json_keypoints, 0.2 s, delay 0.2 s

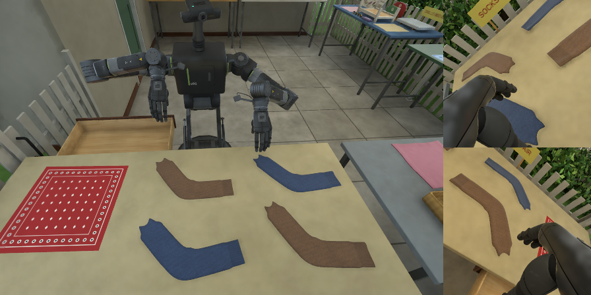R 404 -161 335, 0 0 -100, 100 0 0, 96, tips 15 -12 123, 21 106 124, 4 106 125, -13 107 122, -28 104 102. L 529 240 251, 0 0 -100, -100 0 0, 96, tips 15 12 123, 21 -106 124, 4 -106 125, -13 -107 122, -28 -104 102. Base. Camera 1186 19 902, -69 7 -72, 8 100 2
{"right": {"points": [403.8, -161.4, 455.0, 345.8, -161.3, 334.9, 461.8, -161.5, 335.0], "thumb": [14.9, -12.0, 123.1], "index": [21.1, 105.6, 124.2], "middle": [3.9, 106.3, 125.3], "ring": [-12.6, 106.7, 121.6], "little": [-28.2, 104.3, 102.2]}, "left": {"points": [528.9, 239.6, 370.7, 470.9, 239.6, 250.7, 586.9, 239.6, 250.7], "thumb": [15.1, 12.0, 123.1], "index": [21.1, -105.7, 124.2], "middle": [4.0, -106.2, 125.3], "ring": [-12.5, -106.9, 121.5], "little": [-28.1, -104.4, 102.2]}, "base": [0.0, 0.0, 0.000]}

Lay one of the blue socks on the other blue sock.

{"right": {"points": [405.9, -161.5, 454.4, 347.7, -161.4, 334.5, 463.7, -161.6, 334.4]}, "left": {"points": [530.8, 239.7, 369.9, 472.6, 239.6, 250.0, 588.6, 239.6, 249.8]}, "base": [87.9, 7.8, -0.002]}
